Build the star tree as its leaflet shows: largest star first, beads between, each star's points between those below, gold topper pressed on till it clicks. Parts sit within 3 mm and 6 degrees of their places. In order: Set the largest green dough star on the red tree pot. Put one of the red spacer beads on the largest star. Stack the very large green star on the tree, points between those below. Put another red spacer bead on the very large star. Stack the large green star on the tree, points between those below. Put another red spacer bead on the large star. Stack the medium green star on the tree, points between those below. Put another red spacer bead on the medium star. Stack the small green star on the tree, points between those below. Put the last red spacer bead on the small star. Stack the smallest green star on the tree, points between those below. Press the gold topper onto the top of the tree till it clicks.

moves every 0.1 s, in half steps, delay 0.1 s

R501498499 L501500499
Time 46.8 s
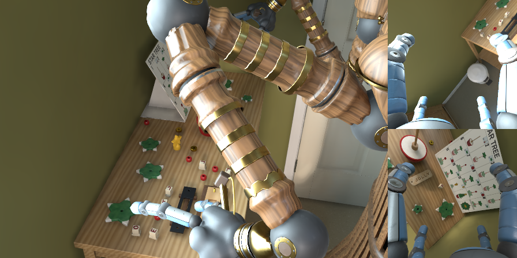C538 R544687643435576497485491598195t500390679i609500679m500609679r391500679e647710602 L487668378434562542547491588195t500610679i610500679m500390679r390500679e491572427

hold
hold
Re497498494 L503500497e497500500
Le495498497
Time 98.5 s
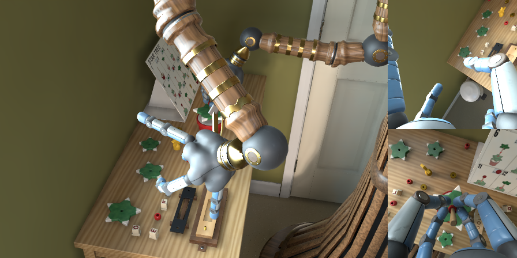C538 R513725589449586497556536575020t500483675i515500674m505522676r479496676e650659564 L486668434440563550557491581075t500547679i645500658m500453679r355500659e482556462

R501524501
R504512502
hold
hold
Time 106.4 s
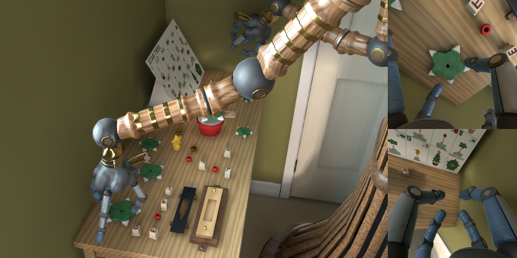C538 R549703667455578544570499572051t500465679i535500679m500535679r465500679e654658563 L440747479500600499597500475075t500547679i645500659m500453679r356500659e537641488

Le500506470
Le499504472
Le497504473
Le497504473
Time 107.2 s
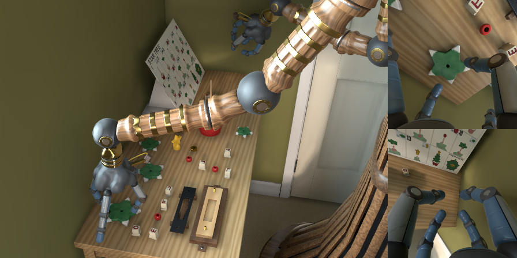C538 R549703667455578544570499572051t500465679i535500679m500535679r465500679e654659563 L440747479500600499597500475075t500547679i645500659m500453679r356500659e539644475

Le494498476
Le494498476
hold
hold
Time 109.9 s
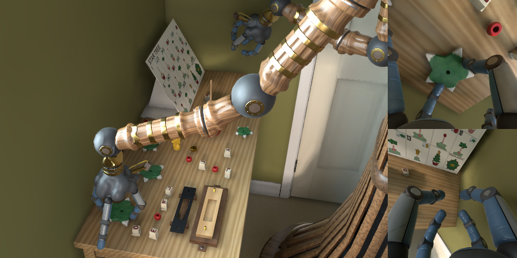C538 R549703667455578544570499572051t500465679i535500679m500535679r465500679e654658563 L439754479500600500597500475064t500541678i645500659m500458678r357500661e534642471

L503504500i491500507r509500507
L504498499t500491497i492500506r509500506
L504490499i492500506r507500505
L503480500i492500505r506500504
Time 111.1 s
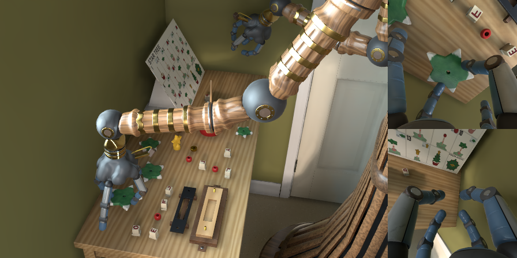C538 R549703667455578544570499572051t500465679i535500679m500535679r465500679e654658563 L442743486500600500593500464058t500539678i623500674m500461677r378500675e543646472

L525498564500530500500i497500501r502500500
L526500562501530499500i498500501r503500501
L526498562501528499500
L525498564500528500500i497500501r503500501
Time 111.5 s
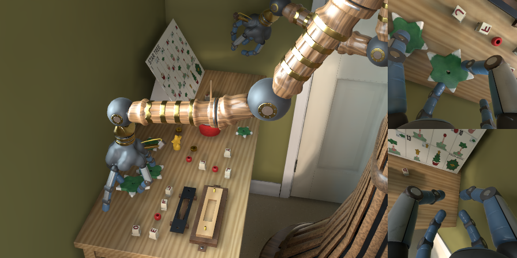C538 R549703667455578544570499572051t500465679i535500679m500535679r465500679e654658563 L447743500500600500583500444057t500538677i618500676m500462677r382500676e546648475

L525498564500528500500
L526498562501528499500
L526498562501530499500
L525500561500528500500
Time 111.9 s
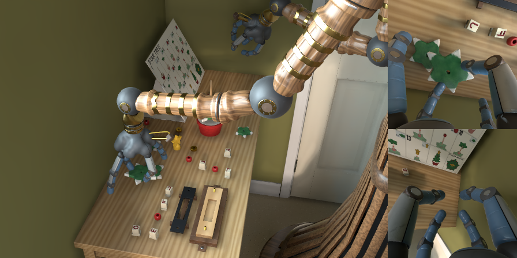C538 R549703667455578544570499572051t500465679i535500679m500535679r465500679e654658563 L453743516500600500567500425056t500538677i615500677m500463677r385500677e548648479

L522506558500526500500
L516518539503518500500
L509530519503508500500
L504532504
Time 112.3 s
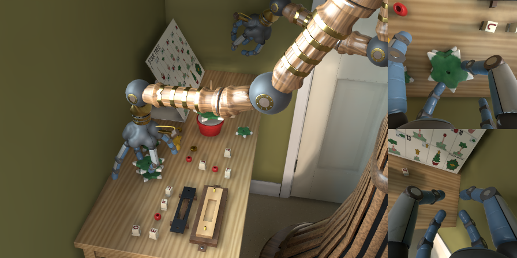C538 R549703667455578544570499572051t500465679i535500679m500535679r465500679e654658563 L457745526500600499554500416055t500538677i615500677m500463677r385500677e547647482

L501526499
L503518497
L501510499
hold
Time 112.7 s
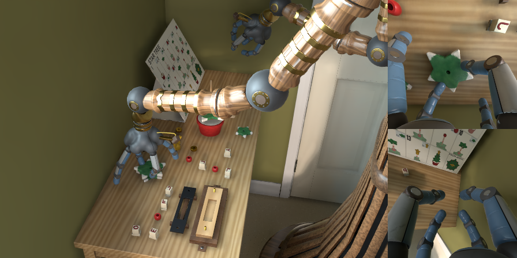C538 R549703667455578544570499572051t500465679i535500679m500535679r465500679e654658563 L457752527500600500553500415054t500537677i615500677m500463677r385500677e545646483

hold
hold
Lt500496499m500505499
Lt500501500m500500501
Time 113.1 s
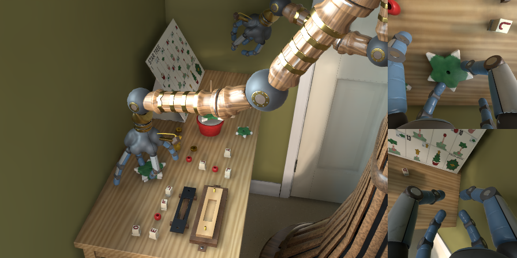C538 R549703667455578544570499572051t500465679i535500679m500535679r465500679e654658563 L457752527500600500553500415054t500537677i615500677m500464677r385500677e545646483

L501496499m500499500
Lt500502500m500499499
L501498499t500502500m500498499
L501502499t500503500i502500499m500496500r498500499
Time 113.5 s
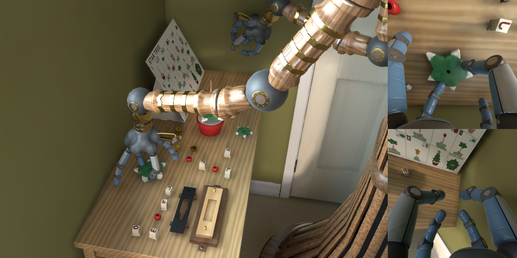C538 R549703667455578544570499572051t500465679i535500679m500535679r465500679e654658563 L457752527500600500553500415057t500539677i615500677m500462677r385500677e545646483

L501502499t500510501i514500493m500489501r487500493
L503502500t500518501i520500489m500481501r483500491
Lt500520501i523500486m500479501r479500487
Lt500513501i516500489m500486501
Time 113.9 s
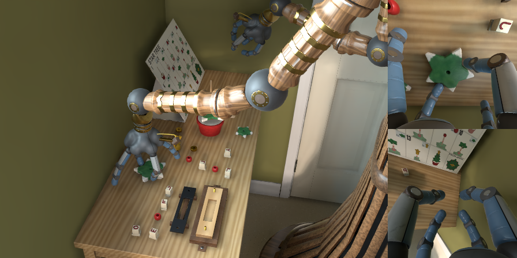C538 R549703667455578544570499572051t500465679i535500679m500535679r465500679e654658563 L457753527500600500553500415085t500553678i630500670m500448678r372500670e545646483

Lt500505500i511500491r489500492
Lr493500495
L503498497i504500496r495500496
L506500497500496500500i505500496r495500497
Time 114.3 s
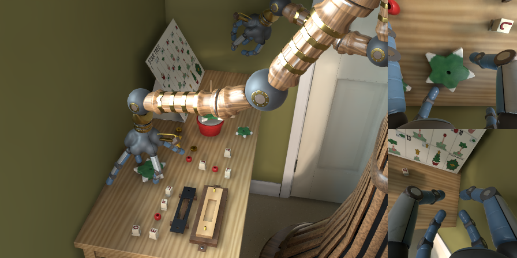C538 R549703667455578544570499572051t500465679i535500679m500535679r465500679e654658563 L457753527500600500553500415104t500562679i642500662m500438679r358500660e545646483

L509500495500490500500
L517500492500480500500
L523500493500474500500i501500499
L521502497500470500500
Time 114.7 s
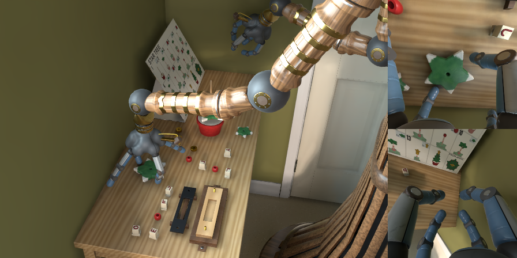C538 R549703667455578544570499572051t500465679i535500679m500535679r465500679e654658563 L459753526500600500562500422104t500562679i646500657m500438679r354500657e549648482

L514502501500472500500
L510502502500478500500
L505500503500486500500
L503500500500494500500
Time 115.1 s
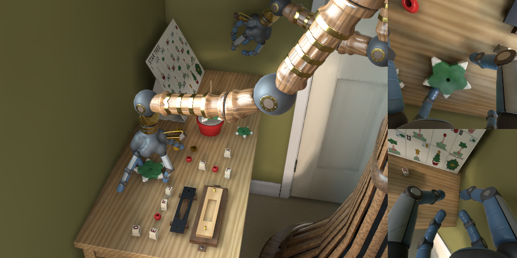C538 R549703667455578544570499572051t500465679i535500679m500535679r465500679e654658563 L462754526500600500576500435104t500562679i646500658m500438679r354500657e550649482

L501498499
hold
hold
Lt500498500m500503500
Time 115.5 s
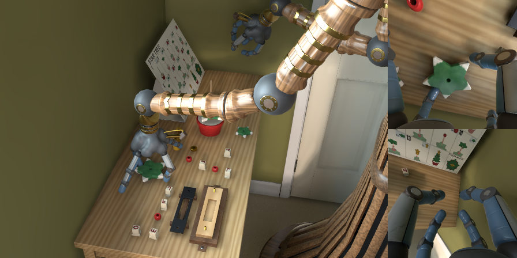C538 R549703667455578544570499572051t500465679i535500679m500535679r465500679e654658563 L462754526500600500577500436104t500562679i646500658m500438679r354500657e551649482

Lt500492500m500508500
Lt500499500m500502500
Lt500497500i497500503m500505499r504500503
Lt500498500i494500505m500504499r507500506
Lt500496499i494500505m500505499r507500506
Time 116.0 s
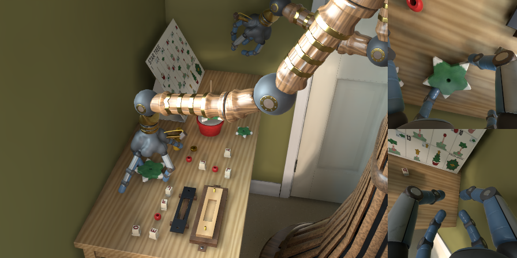C538 R549703667455578544570499572051t500465679i535500679m500535679r465500679e654658563 L462754526500600500577500436095t500558679i645500659m500443679r356500659e550649482

Li495500504r506500505
Li495500504m500505499r507500506
Li494500504r506500504
Lr504500503
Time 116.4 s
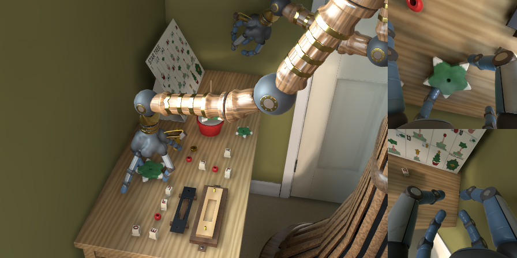C538 R549703667455578544570499572051t500465679i535500679m500535679r465500679e654658563 L462754526500600500577500436093t500557678i638500664m500444678r364500666e550649482

Li497500502r500500499
L501494499t500497500i497500502r501500501
L501490499
L501482499
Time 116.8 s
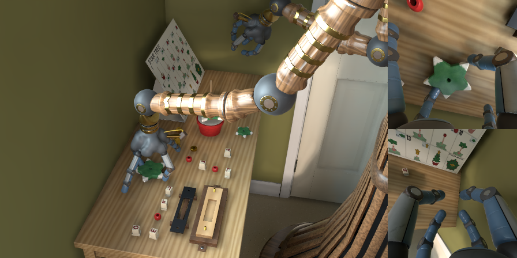C538 R549703667455578544570499572051t500465679i535500679m500535679r465500679e654658563 L462753526500600500577500436093t500556678i633500668m500444678r366500667e551649482

L501478499r501500500
L501474499r499500499
L501476499
L501484499r501500500
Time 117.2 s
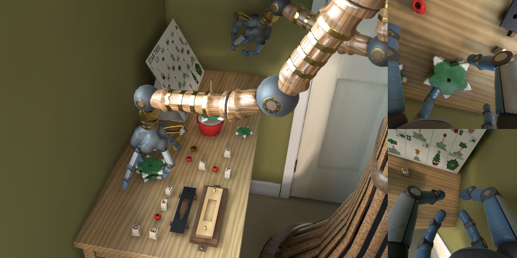C538 R549703667455578544570499572051t500465679i535500679m500535679r465500679e654658563 L462749526500600500577500436092t500556679i632500668m500444678r368500668e552649482

hold
hold
hold
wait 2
L503482500
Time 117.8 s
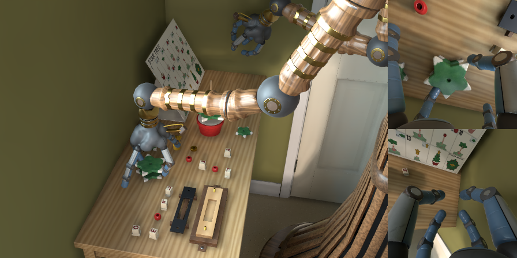C538 R549703667455578544570499572051t500465679i535500679m500535679r465500679e654658563 L462748526500600500577500436091t500556679i632500668m500445678r369500669e553650481

L504464502500498500500
L508438509500494500500
L516416515500490500500
L524404527500488500500t500497500m500504500
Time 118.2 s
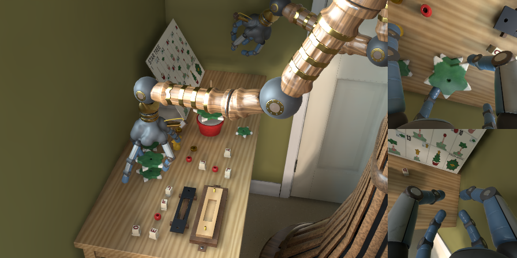C538 R549703667455578544570499572051t500465679i535500679m500535679r465500679e654658563 L463738528500600500579500438091t500556679i632500668m500445678r369500668e556651480

L535406536499486499500
L543412548499486499500
L548418554499486499500t500496499m500505499
L555426558499486499500
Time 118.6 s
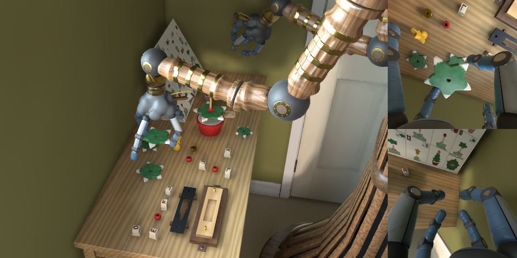C538 R549703667455578544570499572051t500465679i535500679m500535679r465500679e654658563 L471718537499600500585501447090t500555679i632500668m500445679r369500668e561652482

L559432563500486497500
L563438567500486497500
L563442570501486499500
L564448571500486500500
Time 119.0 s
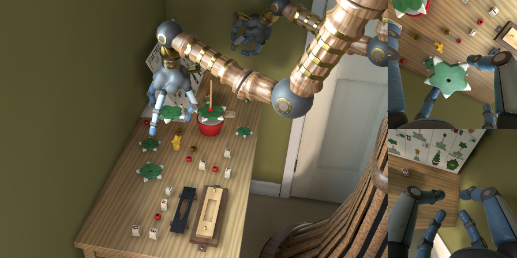C538 R549703667455578544570499572051t500465679i535500679m500535679r465500679e654658563 L482705549499600500590500455089t500555679i632500668m500446679r369500668e563653484

L567454572499486499500
L570458575500486497500
L570462575501486499500
L571468576501486499500
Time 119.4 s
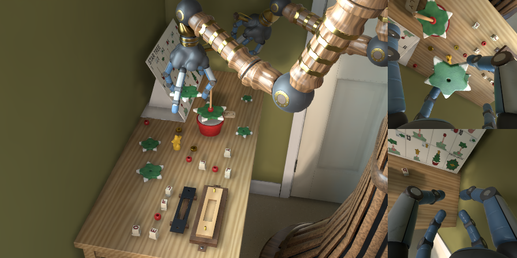C538 R549704667455578544570499572051t500465679i535500679m500535679r465500679e654658563 L498694567499600499594500467089t500554679i632500668m500446679r369500668e564651492

L571476576501486499500
L568488573501488499500
L563500567501490499500
L544512543501494499500
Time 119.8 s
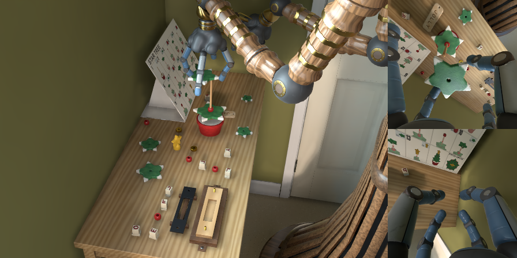C538 R549704667455578544570499572051t500465679i535500679m500535679r465500679e654658563 L513690584500600499597500477089t500554679i632500668m500446679r369500668e566649500

L522516521
L507512505
hold
L502498496500500500500
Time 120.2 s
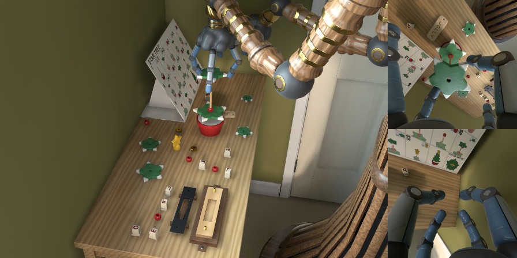C538 R549704667455578544570499572051t500465679i535500679m500535679r465500679e654658563 L518693589500600500598500479088t500554679i632500668m500446679r369500668e566649501

hold
L501500499
L502510496
L500520494
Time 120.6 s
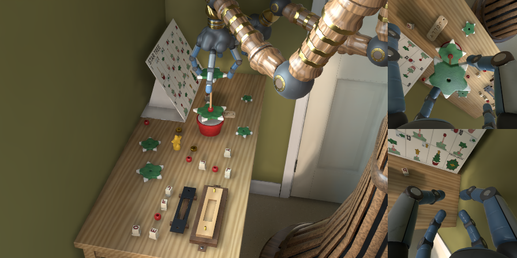C538 R549704667455578544570500572051t500465679i535500679m500535679r465500679e654658563 L518693589500600499598500479088t500554679i632500668m500446679r369500668e566649501

L500522494
L500518497
L500512497
L500510497501498501500
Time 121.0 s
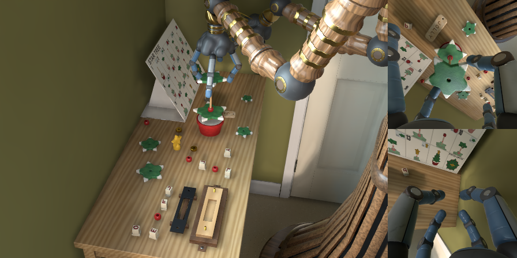C538 R549704667455578544570499572051t500465679i535500679m500535679r465500679e654658563 L518698589500600499598500479088t500554679i632500668m500446679r369500668e567649500

hold
hold
hold
L502510496
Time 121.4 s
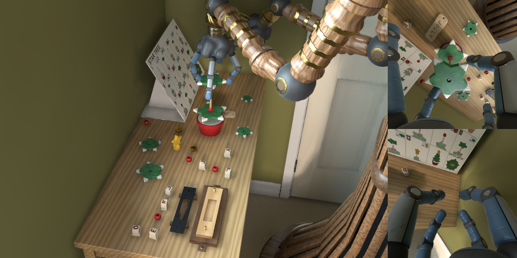C538 R549704667455578544570500572051t500465679i535500679m500535679r465500679e654658563 L518699589500600500598500480088t500554679i632500668m500447679r369500668e567650499

L502526496
L502538496
L501544499
L501546499
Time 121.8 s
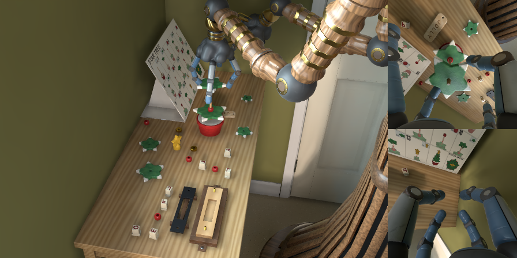C538 R549704667455578544570499572051t500465679i535500679m500535679r465500679e654658563 L518706589500600499598500480087t500554679i632500668m500447678r369500668e568650499

L502546496
L502546496
L500546497
L500548497m501504499
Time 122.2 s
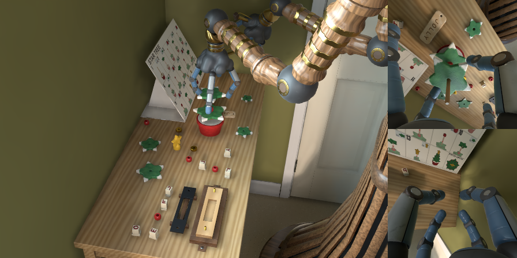C538 R549704667455578544570500572051t500465679i535500679m500535679r465500679e654658563 L518717589500600499598500480087t500554679i632500668m500447678r369500668e569650498

L502546496
L503536497
L501524499
L500510497
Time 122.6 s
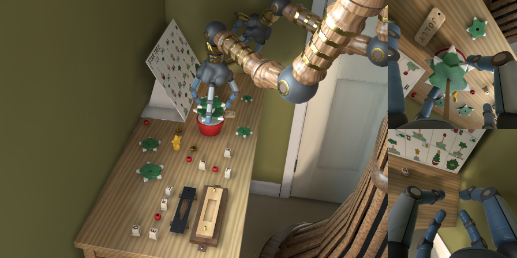C538 R549704667455578544570499572051t500465679i535500679m500535679r465500679e654658563 L518726589500600499598500480087t500553678i632500668m500447678r369500668e569650498

hold
Lm499504500
L501498499
Lm500503500
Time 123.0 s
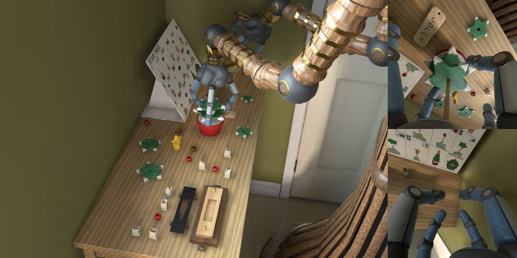C538 R549704667455578544570500572051t500465679i535500679m500535679r465500679e654658563 L518727589500600500598500480087t500553678i632500668m500447678r369500668e569650498

Lt500499500m500501499
Lt500501500m501499499
Lt500502500m501498499
Lt500502500m501498500
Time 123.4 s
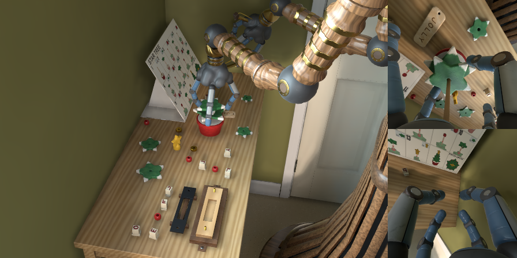C538 R549704667455578544570500572051t500465679i535500679m500535679r465500679e654658563 L518727589500600500598500480089t500554679i632500668m500446678r369500668e569650498

Lt500503500m500497500
Lt500505500i503500498m500494500r497500498
Lt500505500i508500494r491500494
Lt500504500i511500492m500496500r490500493
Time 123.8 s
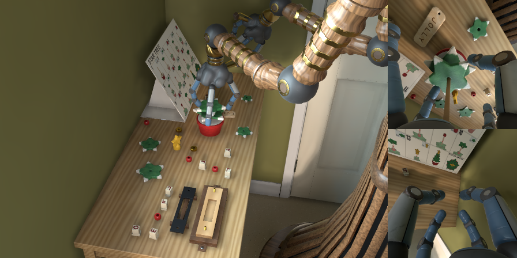C538 R549704667455578544570500572051t500465679i535500679m500535679r465500679e654658563 L518727589499600500598500480098t500559679i633500668m500442678r368500668e569650498

Li510500492r491500493
Li507500495r493500495
Li504500497r495500496
hold
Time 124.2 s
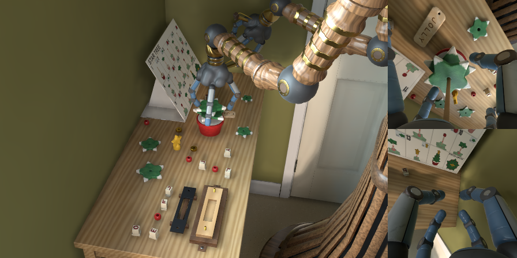C538 R549704667455578544570500572051t500465679i535500679m500535679r465500679e654658563 L518727589499600500598500480103t500561679i643500660m500439678r357500660e569650498

Li501500499r499500499
hold
L502496496t500498500m500502500
L500484497t500492500m500508500
L500466497t500488500m500511500
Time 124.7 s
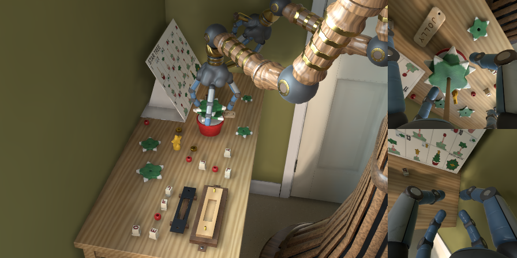C538 R549704667455578544570500572051t500465679i535500679m500535679r465500679e654658563 L518727589500600500598500480101t500561679i644500660m500440678r355500658e569651498

L501434499t500488500m500511500
L503410497t500488500m500511500
L500396497t500488500m500511500
L499394493t500488500m500511500
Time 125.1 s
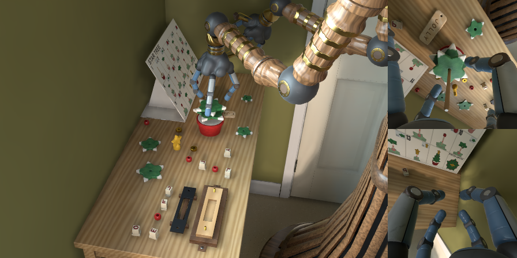C538 R549704667455578544570500572051t500465679i535500679m500535679r465500679e654658563 L518714589499600500598501480076t500547679i644500660m500452678r355500658e569651497

L489412470503500500500t500488500m500511500
L476438441510498505500t500488500m500511500
L466470415516494512500t500495500m500511500
L464494400523492520500t500496500m500504500
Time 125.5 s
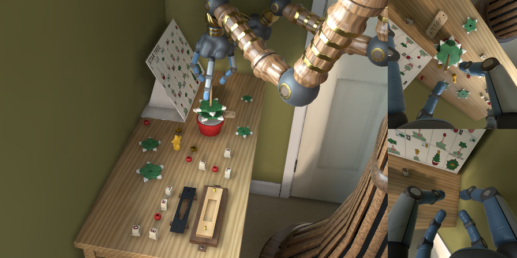C538 R549704667455578544570500572051t500465679i535500679m500535679r465500679e654658563 L514694581496600506598505481044t500530679i644500660m500466679r355500658e572654489

L462508395527490524500t500498500m500505500
L462514395527490527500t500496499i502500498m500503499
L462520397524490527500t500491496i499500501m500512495r505500504
L462524397521488529500t500499499i502500498m500502499r499500500
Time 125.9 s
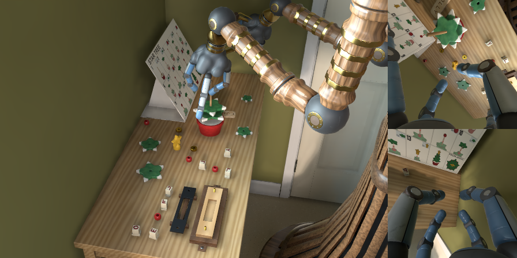C538 R549703667455578544570500572051t500465679i535500679m500535679r465500679e654658563 L505696560478594525596525491034t500526678i643500660m500472678r355500658e591659466

L462526397519488534500t500496498i501500499m500507497r503500503
L462528397518488535500t500505503i504500496m500495503r497500498
L462530397514488530500t500504502
L462532397507488526500
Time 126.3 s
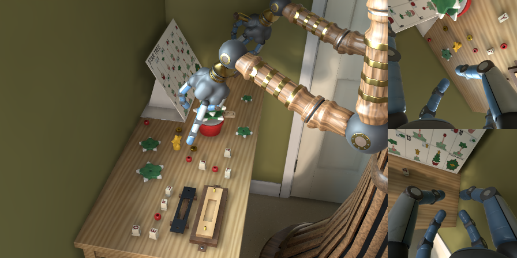C538 R549703667455578544570500572051t500465679i535500679m500535679r465500679e654659563 L497701541458584533590544502026t500523677i642500661m500478676r356500659e606658452

L460534399498486515500i505500496
L460536402490486504500i503500497
L458538406484486491500i504500497
L458540409481486479500i501500499
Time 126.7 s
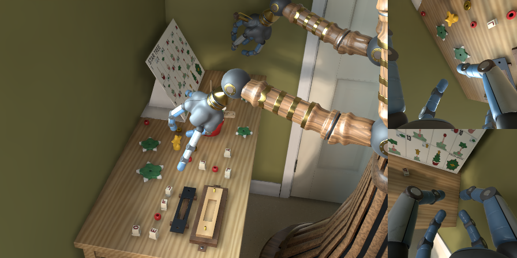C538 R549703667455578544570499572051t500465679i535500679m500535679r465500679e654659563 L486709517447580527584553510035t500527679i645500658m500473679r355500658e614656447

L458542409480488472500
L459546410482488468500
L461550414483488467500i502500498
L463554420485490465500
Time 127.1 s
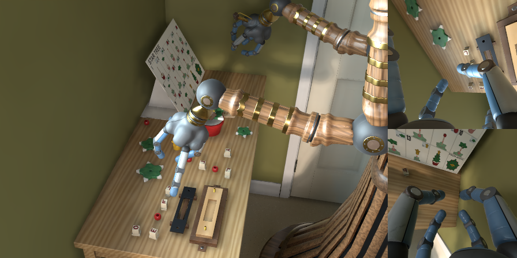C538 R549703667455578544570499572051t500465679i535500679m500535679r465500679e654659563 L479718499461591513592538511035t500527679i644500659m500473679r355500658e604658454

L464560424486490464500
L467566430489490464500
L472574442492490467500
L480576456495492470500
